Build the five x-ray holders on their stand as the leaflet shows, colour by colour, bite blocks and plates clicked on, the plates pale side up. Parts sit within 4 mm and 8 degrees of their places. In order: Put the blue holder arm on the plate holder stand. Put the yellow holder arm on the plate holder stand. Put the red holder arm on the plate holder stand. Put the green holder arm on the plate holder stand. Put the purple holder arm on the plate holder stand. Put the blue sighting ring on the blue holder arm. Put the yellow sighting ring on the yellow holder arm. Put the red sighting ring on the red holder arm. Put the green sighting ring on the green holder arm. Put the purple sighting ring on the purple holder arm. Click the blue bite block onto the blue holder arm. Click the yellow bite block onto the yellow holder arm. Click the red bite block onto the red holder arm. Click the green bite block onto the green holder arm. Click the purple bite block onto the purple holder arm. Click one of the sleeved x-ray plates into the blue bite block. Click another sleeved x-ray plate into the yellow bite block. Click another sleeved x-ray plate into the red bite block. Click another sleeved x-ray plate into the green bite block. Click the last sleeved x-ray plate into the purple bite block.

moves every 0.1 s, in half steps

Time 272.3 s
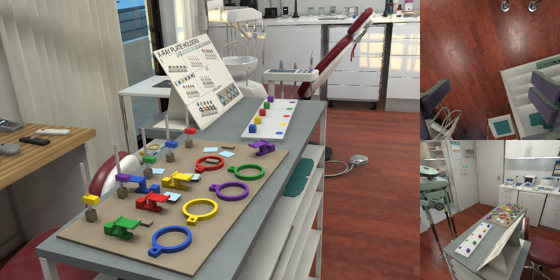C521 R692589604500600500434500424120e760551550

hold
R500494500
R500480500e500482500
R500464500e500464500
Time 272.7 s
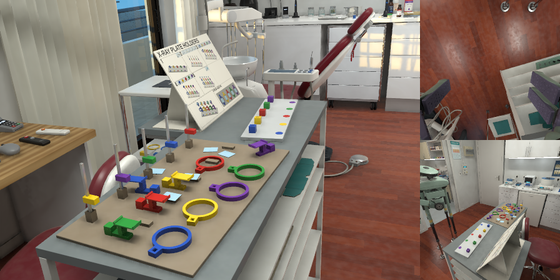C521 R692587604500600500434500424120e760550550

R500456500e500454500
R500460500e500458500
R500470500e500468500
Re499484502
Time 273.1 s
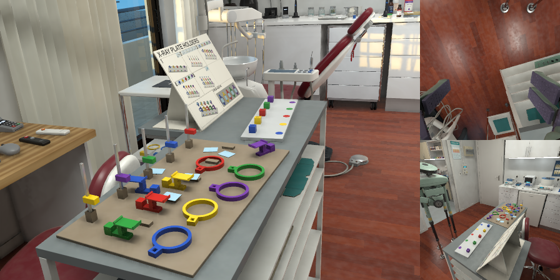C521 R692579604500600500435500424120e760542550

hold
hold
hold
hold
hold
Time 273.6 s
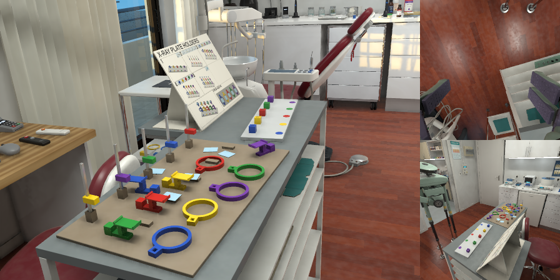C521 R692579604500600500434500424120e760541550

Re501524513
Re503544525
Re500546526
hold
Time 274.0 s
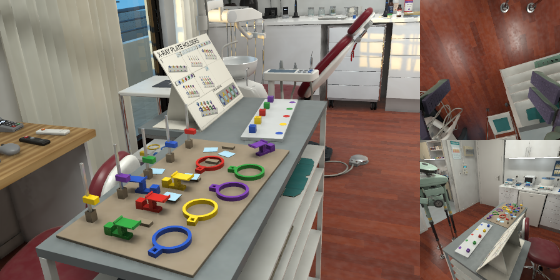C521 R692579604500600500435500424120e761548554

hold
hold
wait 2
B502503500
B505507499
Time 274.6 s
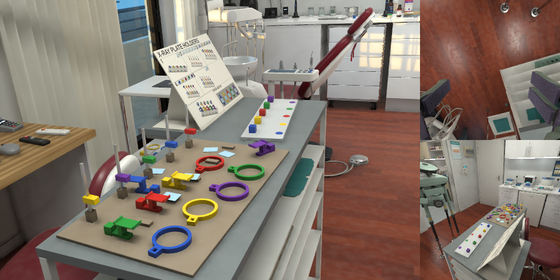C521 R692579604500600500434500424120e760549554

B508513499
B511517498
B514521498
B517525497
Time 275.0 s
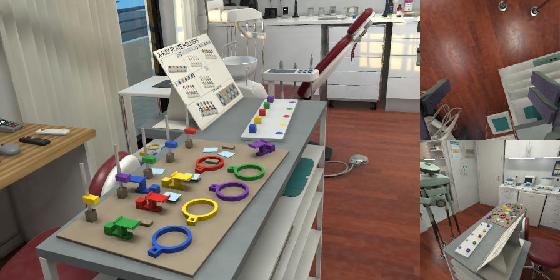C521 R685579602500600500434500425120e753549552

B519529497
R498500499 B521532497
B523535496
B525538496
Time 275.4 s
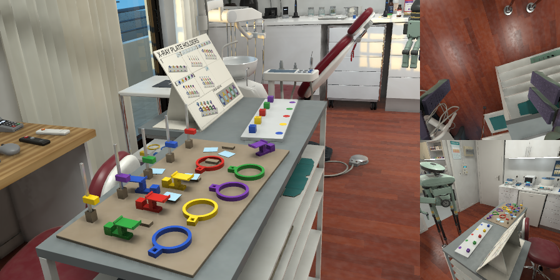C521 R671579598500600500433500425120e739549548

B527541496
B529543496
B530544495
B530545495
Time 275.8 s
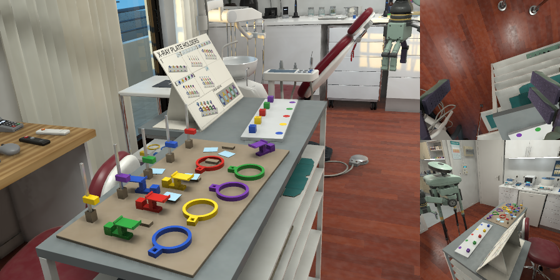C521 R652579594500600500432500426120e719549542

B530545495
B530545495
B529544496
B528543496
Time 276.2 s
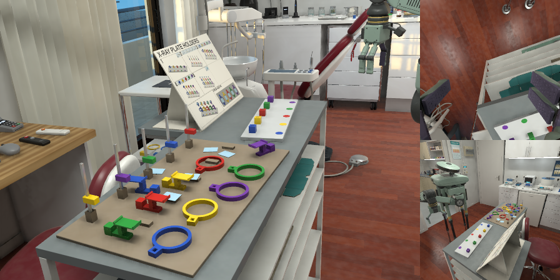C521 R632579589500600500431500427120e698549536

B527542496
B526539496
B525537496
B523534496
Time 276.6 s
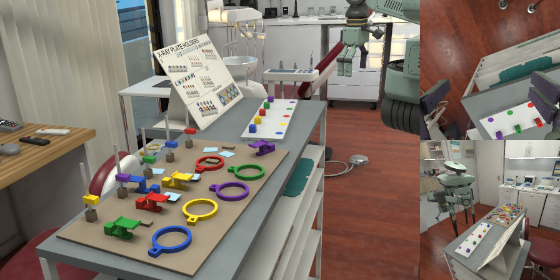C521 R614579585500600500431500428120e680549531

B520530497
B518527497
B515522497
B512518498
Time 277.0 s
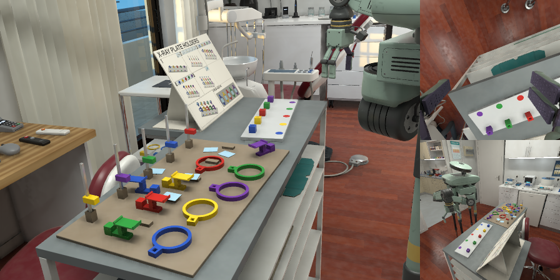C521 R602579582500600500430500429120e667549528

B509514499
B506509499
B503505499
hold
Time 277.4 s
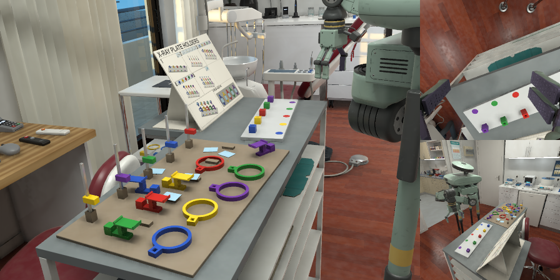C521 R597579581500600500430500429120e663549527

hold
hold
hold
R481494488500500500460e495482496
